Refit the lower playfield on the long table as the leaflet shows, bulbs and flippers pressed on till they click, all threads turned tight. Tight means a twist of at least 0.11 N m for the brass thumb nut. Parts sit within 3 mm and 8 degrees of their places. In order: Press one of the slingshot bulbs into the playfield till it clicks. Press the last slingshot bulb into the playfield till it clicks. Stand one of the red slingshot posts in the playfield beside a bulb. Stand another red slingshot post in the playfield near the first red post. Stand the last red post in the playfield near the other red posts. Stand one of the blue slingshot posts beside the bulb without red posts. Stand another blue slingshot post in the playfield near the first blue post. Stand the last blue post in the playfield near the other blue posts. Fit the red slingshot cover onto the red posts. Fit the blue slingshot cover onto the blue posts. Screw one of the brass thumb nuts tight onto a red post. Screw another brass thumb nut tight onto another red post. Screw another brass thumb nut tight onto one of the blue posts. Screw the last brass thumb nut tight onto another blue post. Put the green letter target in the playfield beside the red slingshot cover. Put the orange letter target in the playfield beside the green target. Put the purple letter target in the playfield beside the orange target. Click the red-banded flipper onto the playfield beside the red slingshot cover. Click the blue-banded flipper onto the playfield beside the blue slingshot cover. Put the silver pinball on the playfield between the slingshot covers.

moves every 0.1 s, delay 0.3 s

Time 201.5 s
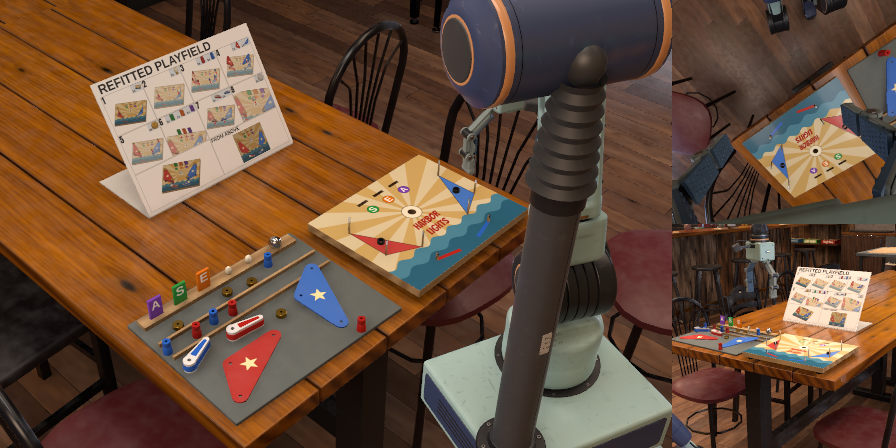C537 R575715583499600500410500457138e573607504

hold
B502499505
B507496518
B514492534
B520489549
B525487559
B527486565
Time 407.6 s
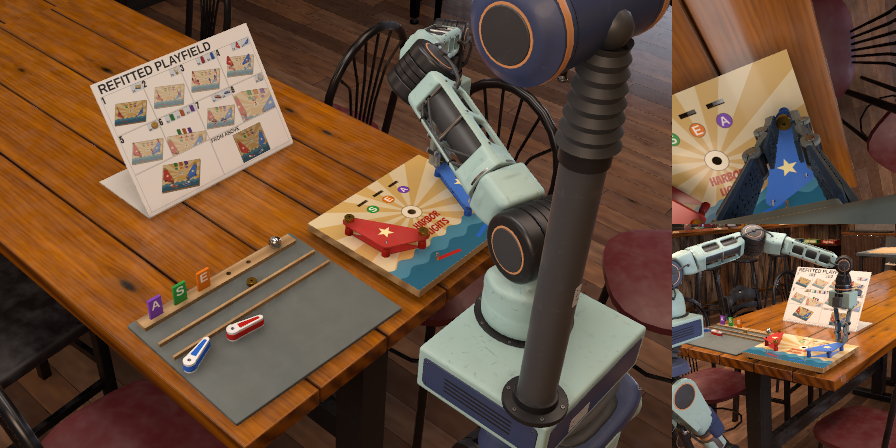C537 R556764663500600500574500568020e537671580

R500500500499476500500
R501501500500455500500
R500501499500446500500
R500500500500444500500
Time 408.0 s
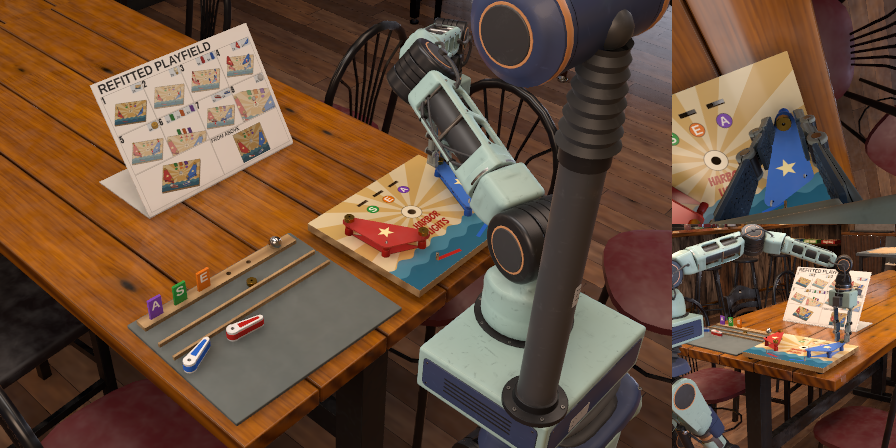C537 R556763663500600500572500570030e537671580

R500500500500444500500e506494502
R500500500500444501500
R500500500500444500500
R501500500500445500500
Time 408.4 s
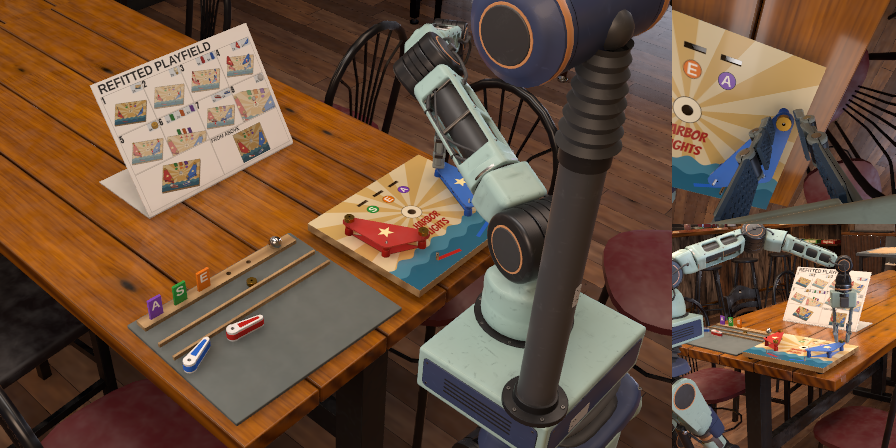C537 R556764663500600500504500600030e540668581

R500500500500444500500e507495501
R500500500499443500500
R500500500499444500500
R500499500500443500500
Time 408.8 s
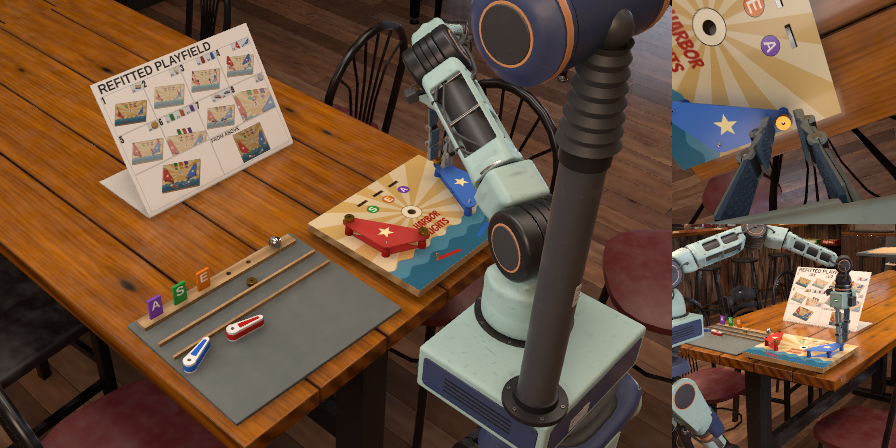C537 R556764663500600500428499569030e543665581

R500500500500443500500
R500500500500445500500e508496501
R500500500500444500500
R499500499500444500500
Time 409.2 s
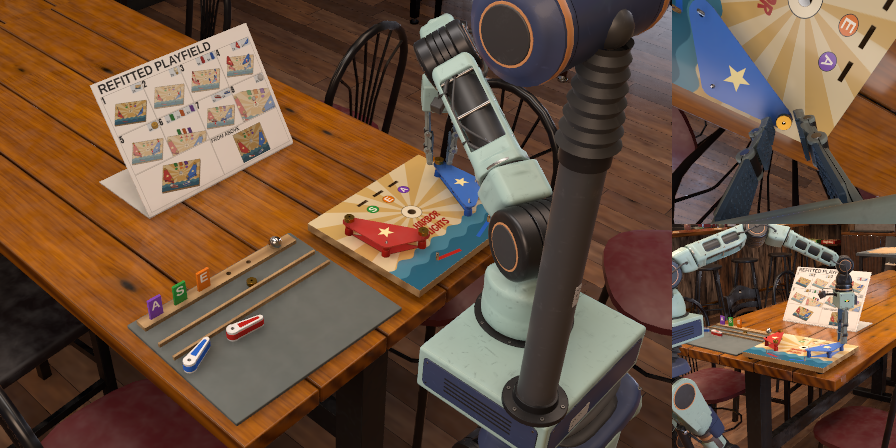C537 R556764663500600500401500489030e547662582

R500500500500444500500
R501500500499444500500
R500500500499445500500e510498502
R499500500500443501500
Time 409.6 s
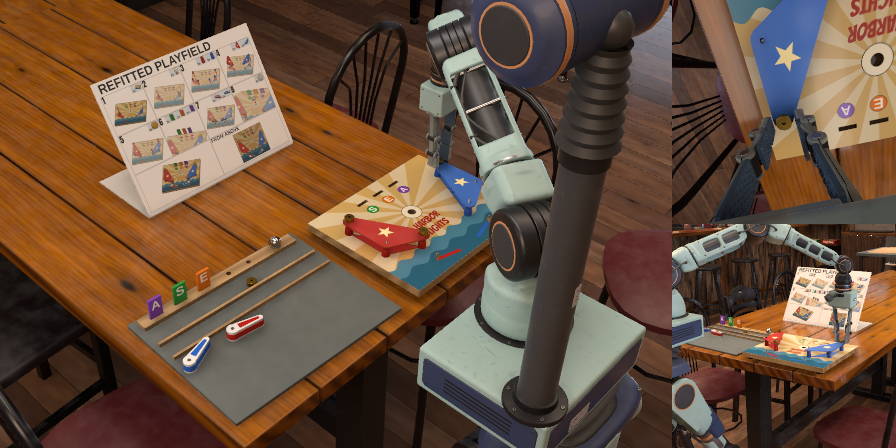C537 R556764663500600500442500418030e551660582

R500500500500444501500
R501500500500448500485
R500500501500468500500
hold
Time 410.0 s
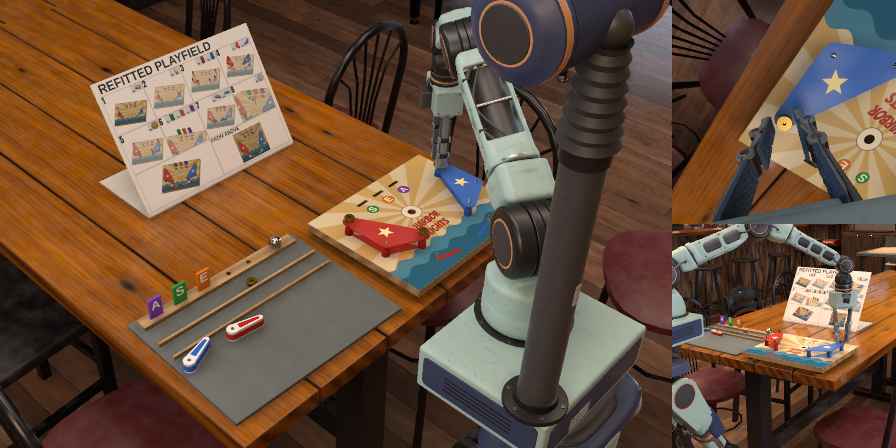C537 R556764663500600500525500403030e556659583

R499500500500499500500
R499500500
hold
R499500500500504500494
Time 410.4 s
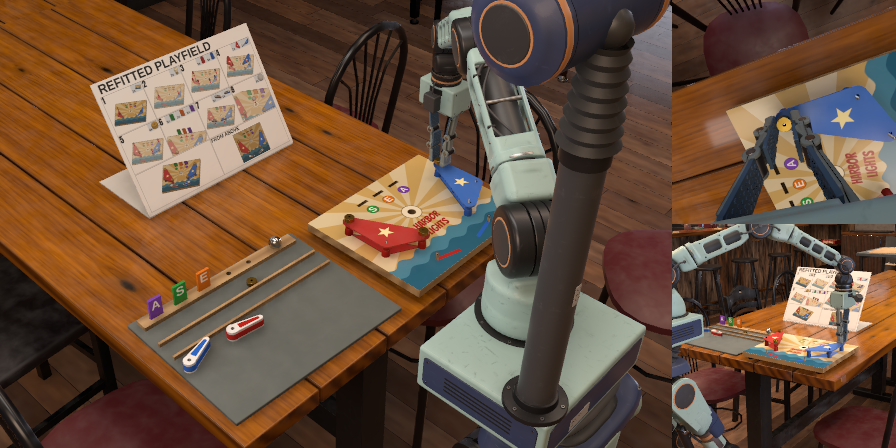C537 R556764663500600500568500427019e560658583

R499500500500524500500e491502499
R499500500500545500500
R499500500500555500500
R499500500500556500500
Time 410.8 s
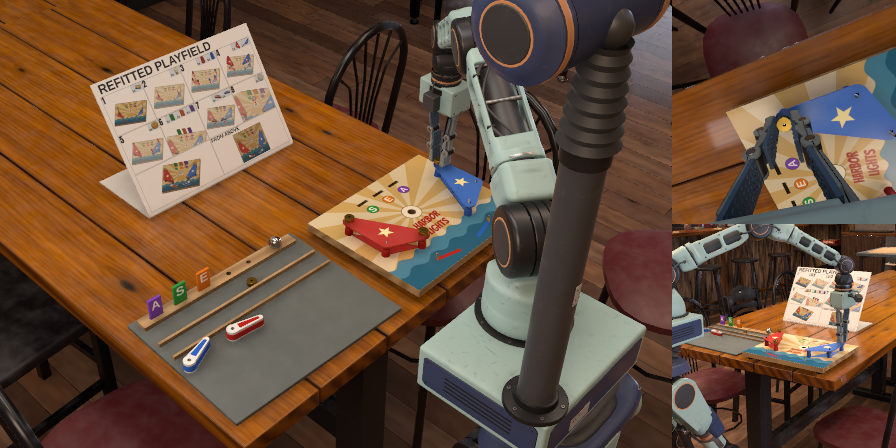C537 R556764663500600500563500422019e560658583

R499500501500556500500
R499500501500556499500
R499500501500556499500
R499500501501556500500e486504498
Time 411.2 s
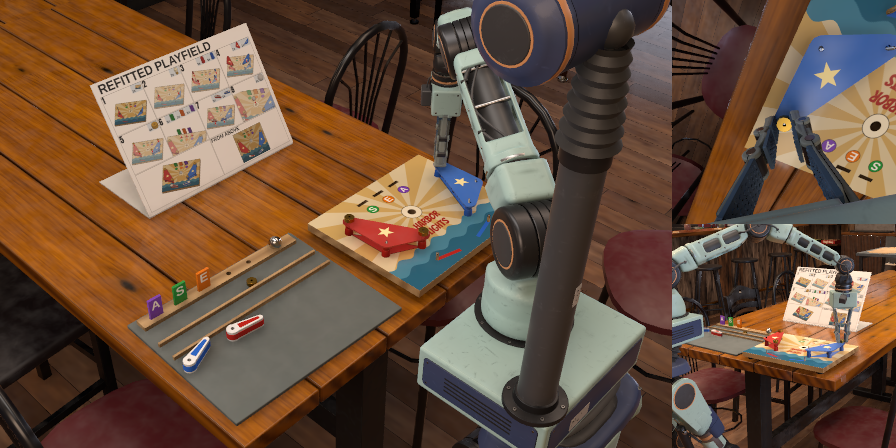C537 R556764663499600500486500401018e555659582

R499500501501556500500
R499500502500557500500
R499500502500558500500
R500500502501557499500
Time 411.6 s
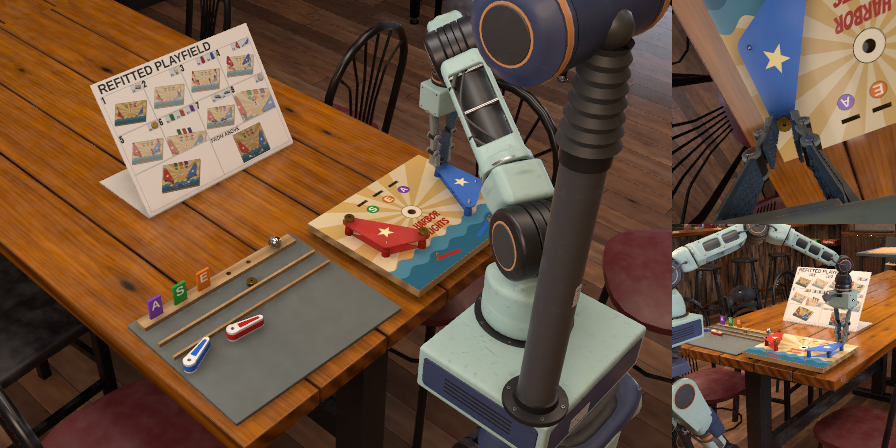C537 R556764663499600500417499445018e550661582

R500499502501557499500
R500499502501557499500
R500499502501556499500e488508499
R501499502500556500500
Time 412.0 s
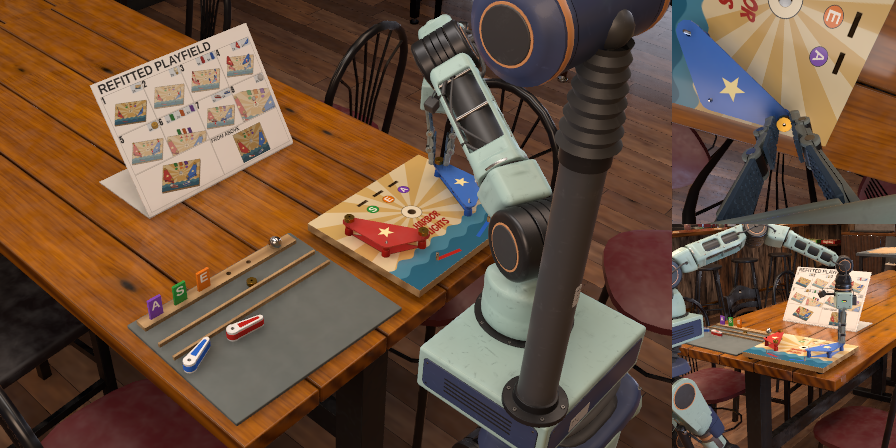C537 R556764663499600500404499528018e546663581

R501499502500557500500
R501499501501556499500
R501499501501557499500
R501499501500557499500e491509498
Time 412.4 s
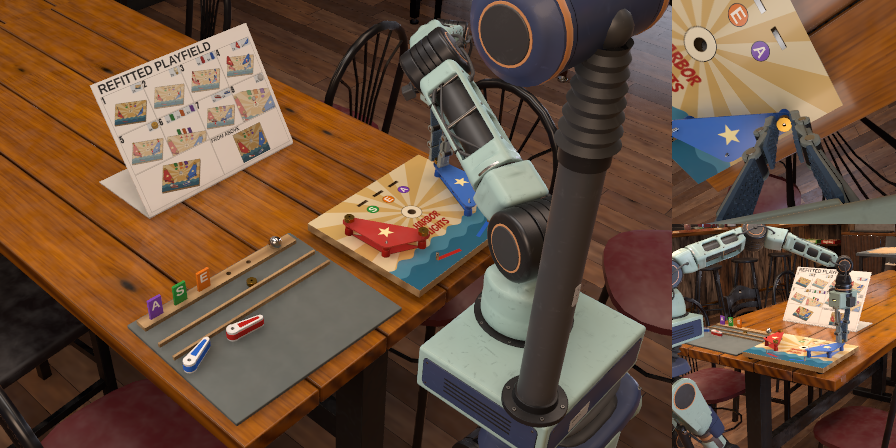C537 R555764663499600499458500591018e542666581

R501499501500557500500
R500500501500553500500
R501500500500534499500
hold
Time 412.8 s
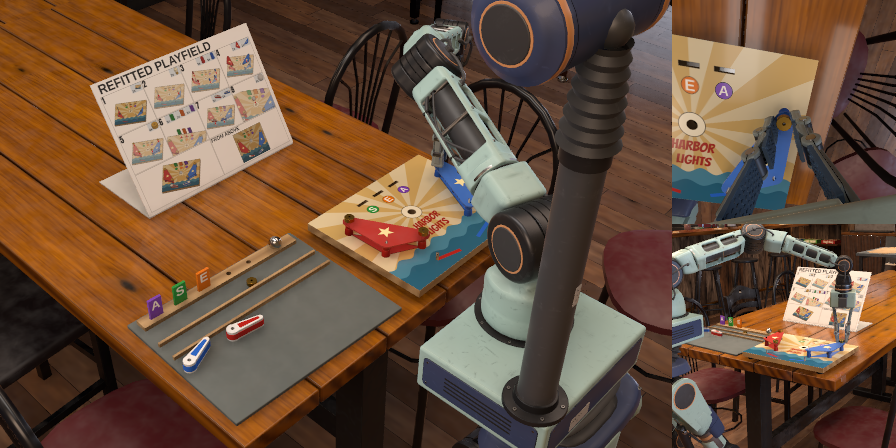C537 R556764663499600500540501592020e538669581

R501500500500502500500
hold
R501500500500502500500
R500500500500510500500
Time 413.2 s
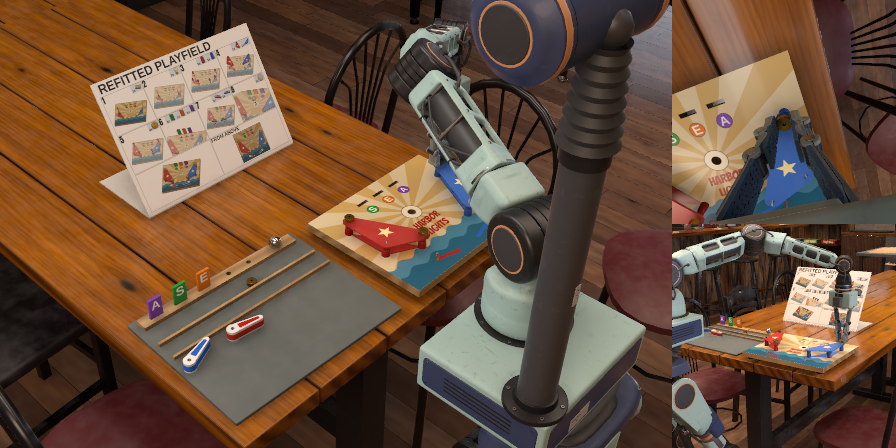C537 R556764663500600500573500568019e537671581

R500500500500517500500
R500500500500513500500
R500500500500506500500
hold
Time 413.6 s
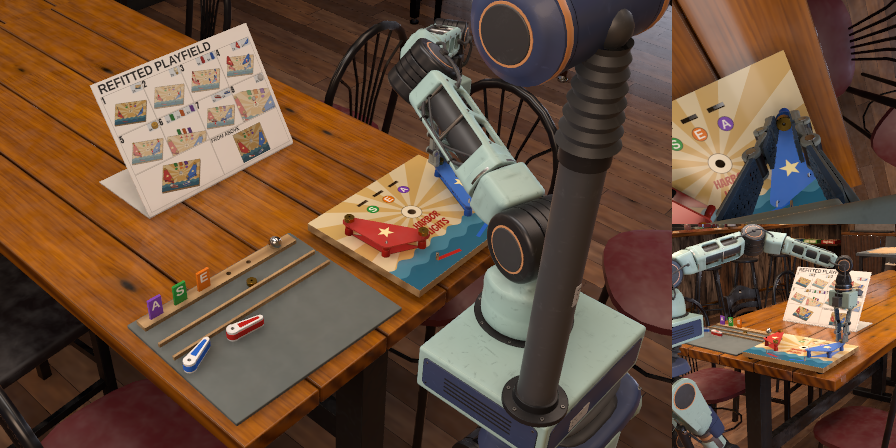C537 R556764663499600500579501561019e537671581

hold
R500500500500501500510
hold
hold
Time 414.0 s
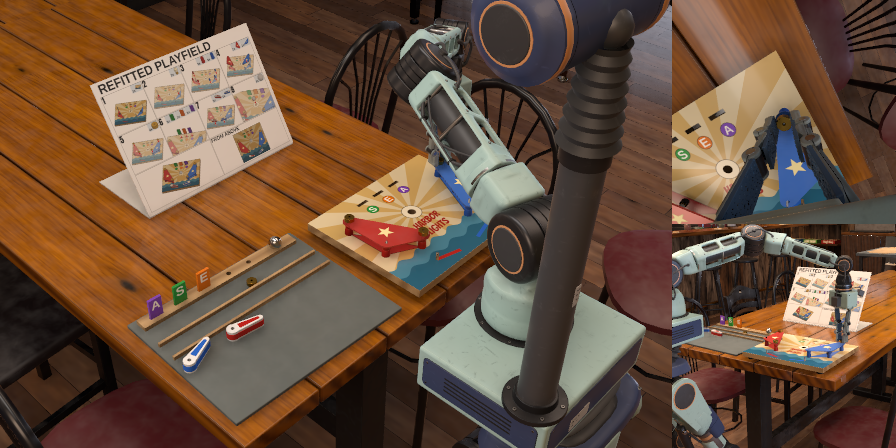C537 R556764663499600500584501555019e537672581

hold
R500499500
R500493500
R498487499500498500500
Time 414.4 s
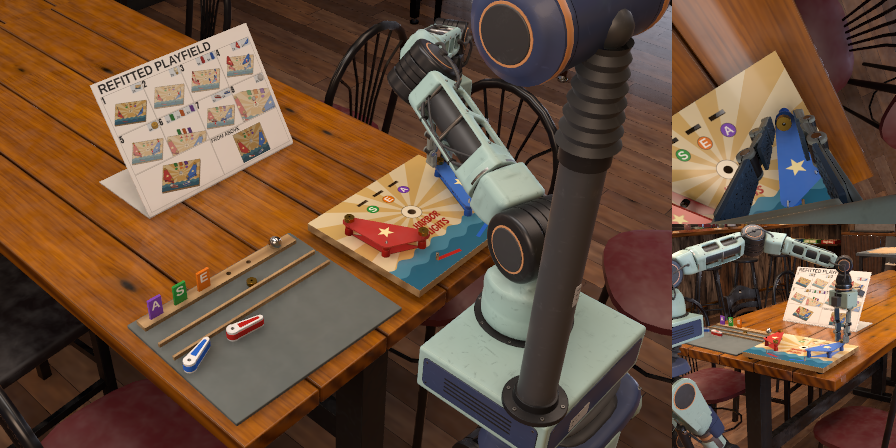C537 R556764663499600500584501554029e537672581

R490485491500489500500
R480486482500480500503e479481483
R469490473500470500500e471477474
R462494467500462500500
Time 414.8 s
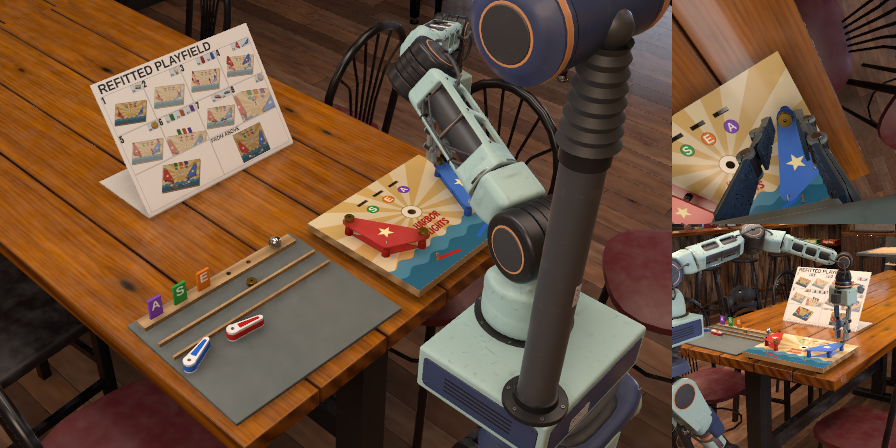C537 R555760662499600500582501557029e537670580

R458498463500458499500
R457499462500458499500
R457500463499458500500
R459500464499458500500
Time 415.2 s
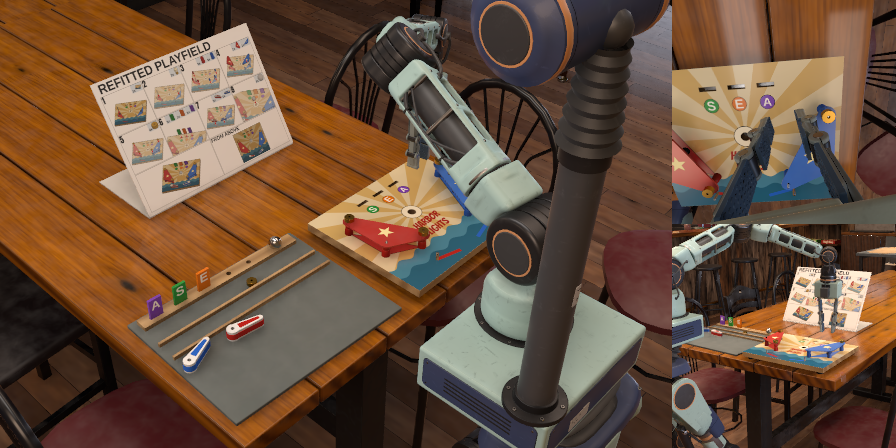C537 R541756650499600501546500589032e526660570

R458500464499458500500e486482471
R458499464499459500500
R458500463499459500500
R459500464499459500500
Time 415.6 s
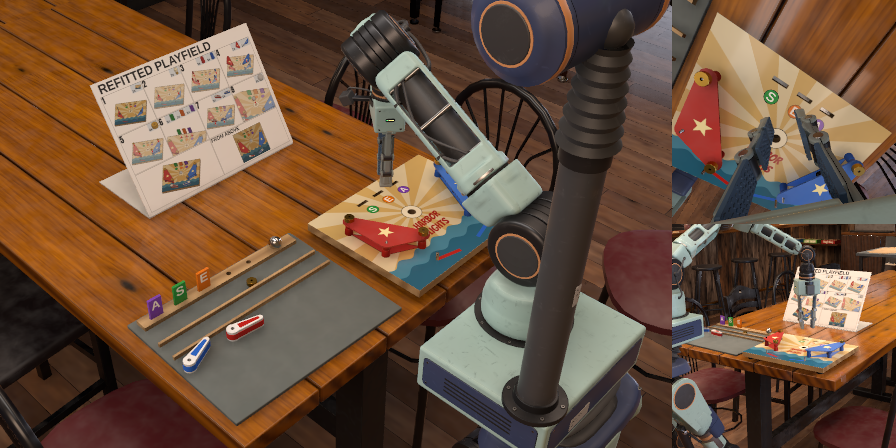C537 R522757633499600501483499598032e518648556

R458500463500458500500
R458500463500458500500
R458499464499458500500
R458500464499458500500
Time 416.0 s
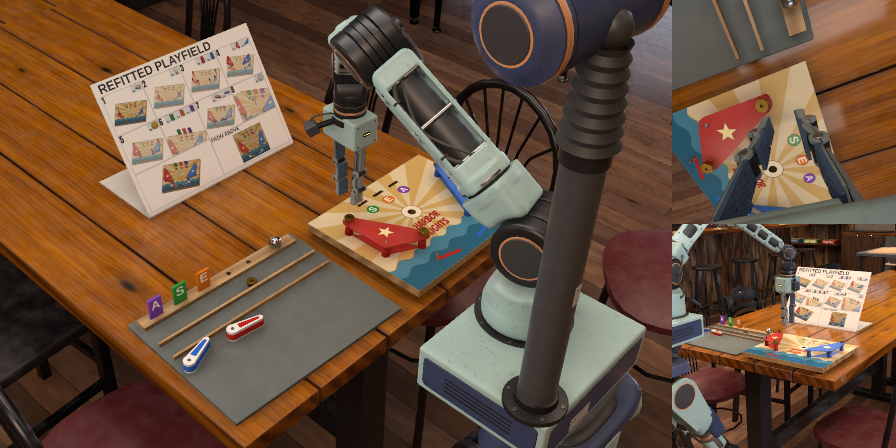C537 R504756616500600500427499569032e514641544

R459500465500460500500e495494482
R463500467500463500500e495496484
R470500474499471500500e497498489
R479500482499479500500
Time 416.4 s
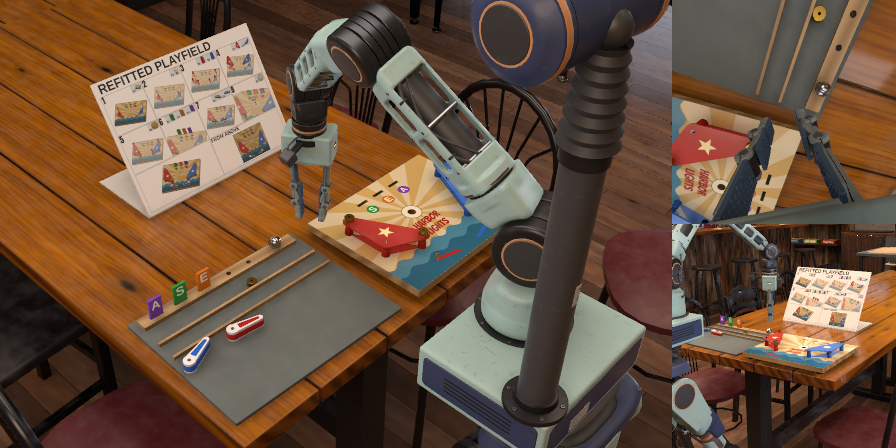C537 R486756600500600500401500512032e513635535

R483500485499483501500
R484500486500484501500
R483502485500483500500
R482504484500482500500
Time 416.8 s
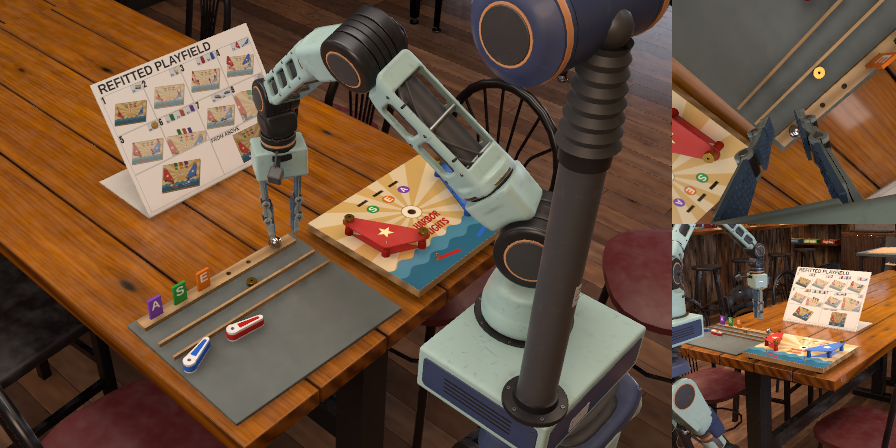C537 R474756589500600500405500470032e511634529

R482507485500483500500
R483508485500483500500
R484511487500485500500
R487514489500488500500
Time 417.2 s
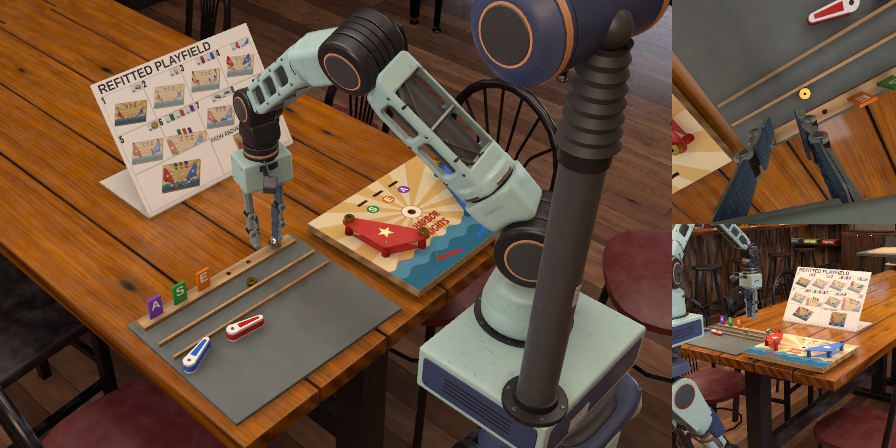C537 R466757582500600500416500446032e510634527

R491518492500491500500
R494519495500494501500
R497515498500497501500
R499510499
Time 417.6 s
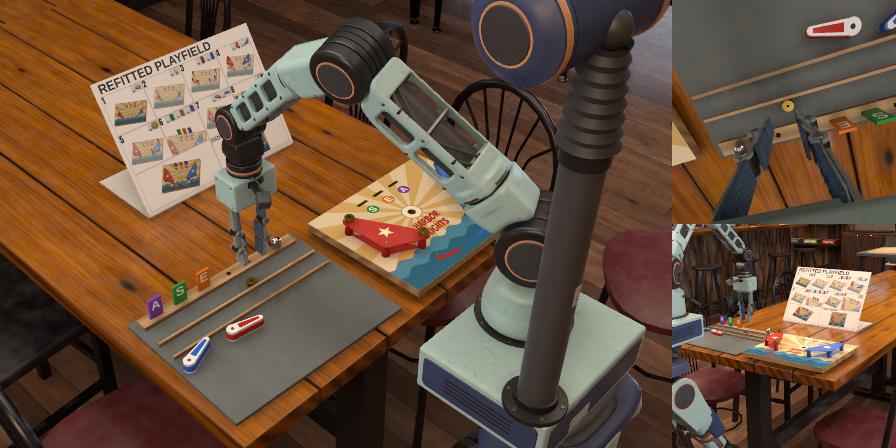C537 R460763577500600500429500430032e507638527

R499505500
hold
hold
hold
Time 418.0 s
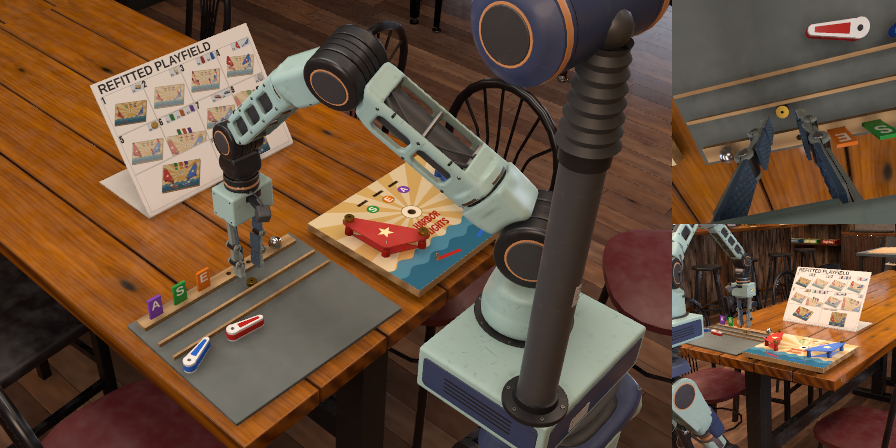C537 R459769576499600500432500427032e505641528

R501505501
R501511501
R500515501
R499514500
R500512500
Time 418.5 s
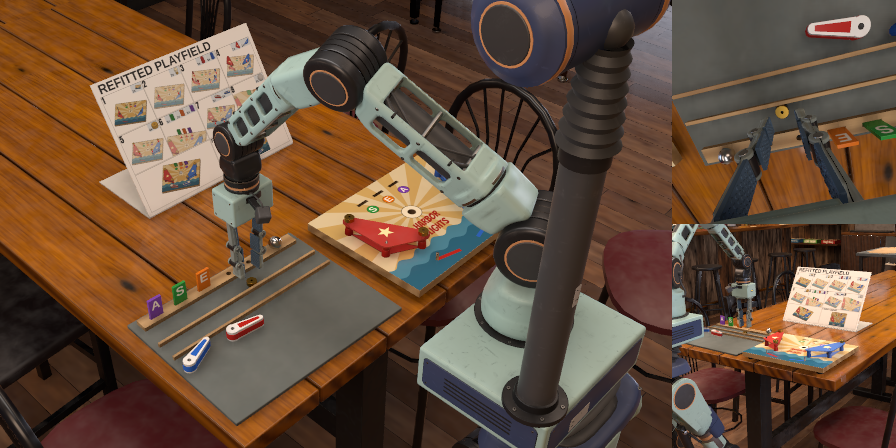C537 R459770576499600500432500427032e505642528

R500507500
R500503500
hold
hold
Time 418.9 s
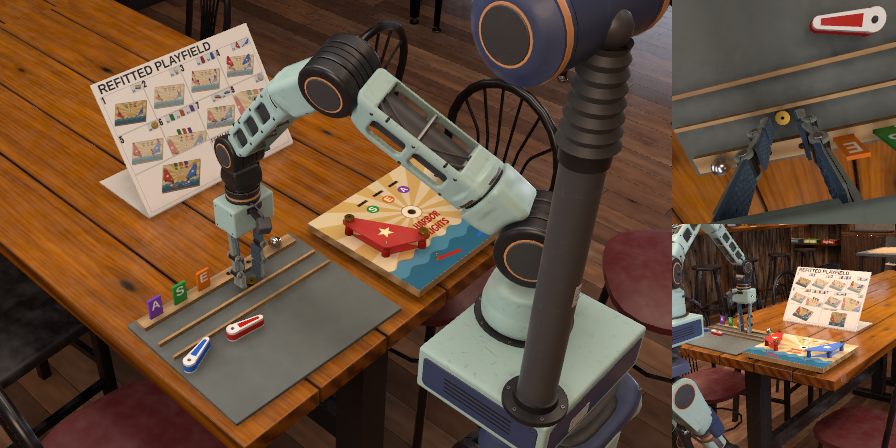C537 R459776576499600500432500427032e503645530

R500500500500500500482
hold
hold
hold
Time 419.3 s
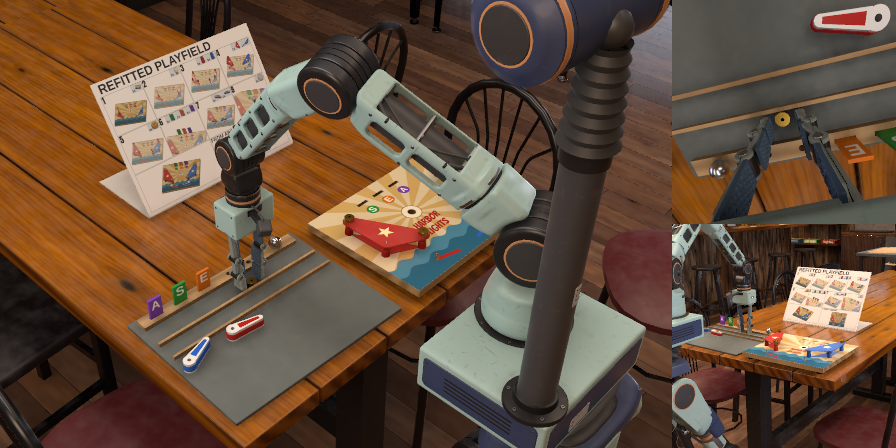C537 R459777576499600500432500427032e503646530

hold
hold
R500500500500500500494
hold
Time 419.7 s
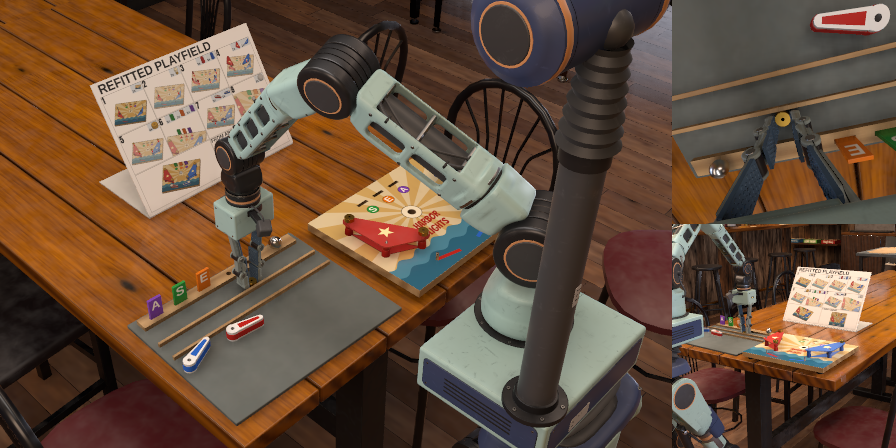C537 R459777576499600500432500427019e503646530

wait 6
R501492500
R501482500
R503467501500499500500e509482491
R507457503500496499500
R522458510500488499500
R540469517499480499500
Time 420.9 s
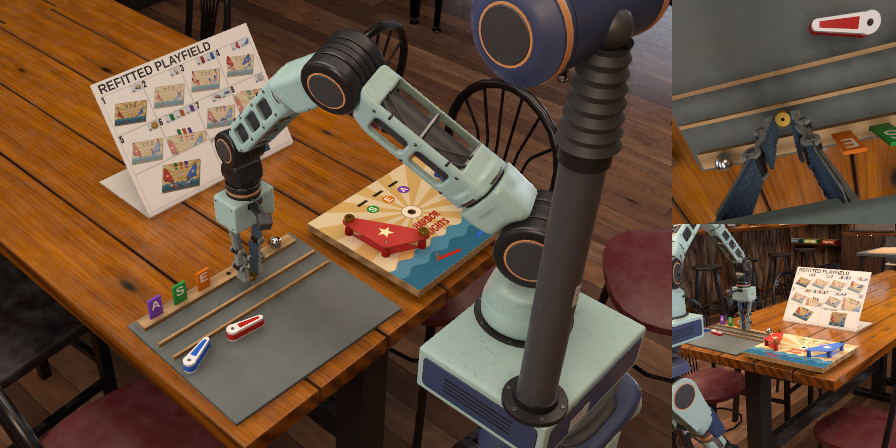C537 R459771576499600500432500427019e504643529

R551482523499475500500
R557492525499471500500
R559499525499470499500
R560500526500469499500
